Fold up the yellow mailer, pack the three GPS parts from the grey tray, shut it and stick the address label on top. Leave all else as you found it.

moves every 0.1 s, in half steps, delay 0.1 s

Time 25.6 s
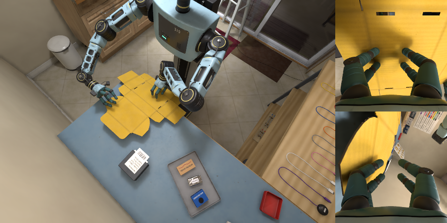C568 R420714353578521441538410518029t519477631i519523631m481523631r481477631e410670446 L486736380474592470440461430046t519530631i519468631m481467631r481530631e529659331

Lm500505500
Lm500505500
R501502496t500500501 Li500502501m500505500
Lm500506500
Li500503501
Rt500499500
hold
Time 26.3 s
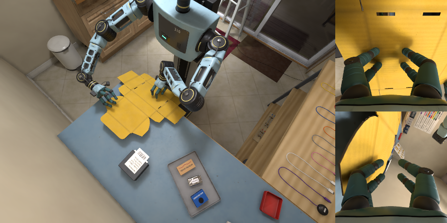C568 R420714352578521441539410518029t519477631i519523631m481523631r481477631e410670446 L486736380474592470440461430045t519530631i519468631m481471631r481530631e529659331

Li500504501
Rt500505500i500495500m500495500r500505500 Lm500502500
Lm500501500
Rt500505500i500495500m500495500r500505500 Li500505500
Rt500505500i500495500m500495500r500505500 Lm500499499
Rt500505500i500495500m500495500r500505500 Li500506500m500498499
Rt500505500i500495500m500495500r500505500
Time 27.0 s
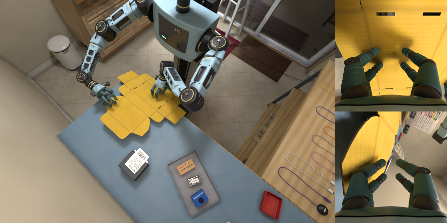C568 R420714352578521441539410518018t519483631i519518631m481518631r481483631e410670446 L486736380475592470441461430045t519530631i519468631m481473631r481530631e529659331

Rt500505500i500495500m500495500r500505500 Lm500498500
Rt500505500i500495500m500495500r500505500 Li500507500
Rt500505500i500495500m500495500r500505500 Lm500499501
Rt500505500i500495500m500495500r500505500
Rt500505500i500495500m500495500r500505500
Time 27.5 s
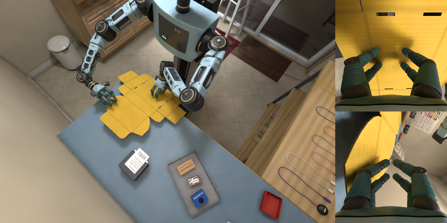C568 R420714352578521441539410518003t519491631i519510631m481511631r481490631e410670446 L486736380475592470441461430045t519530631i519468631m481471631r481530631e529659331

Ri500495500m500495500r500505500 Li500508500m500499500
Rt500508496i500488494m500488494r500512494
Rt500510495i500484492m500485493r500515493
Rt500504498i500493497m500494497r500506497 Li500508500
Ri500495498m500495498r500504498 Lm500499500
Rt500503499m500496498 Li500508500
Li500509500
hold
R500498502t500499499i500499498m500499499r500501499
R492496508t500486501i500512501m500512501r500488501
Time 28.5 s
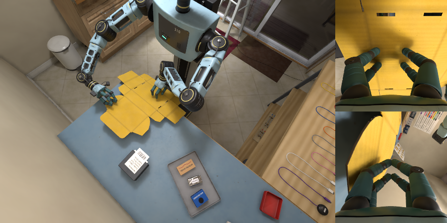C568 R420714352578521441539410518000t519495631i519507631m481506631r481494631e410670446 L486736380475592470441461430044t519530631i519469631m481470631r481530631e529659331

R482494516498502500500t500477500i500525500m500525500r500475500
R472492524t500475500i500527500m500527500r500473500
R466492529498504500500t500477498
R461490532t500483498i500510499
R463490532499504498500t500488499 Li500509499
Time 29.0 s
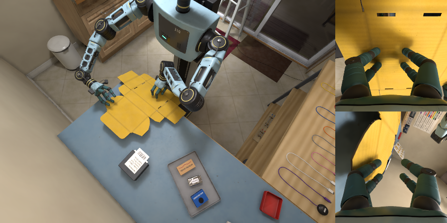C568 R416713356577521440539410519046t519469631i519531632m481531631r481469631e409670448 L486736380475592470441461430044t519530631i519470631m481470631r481530631e529659331

R461490534499504498500i500501500m500501500r500499500
R462496530501506496500t500498500i500499500
R462502528506506493500t500501500i500499500
R468508523509506490500t500502500
R471516518514506487500t500503501
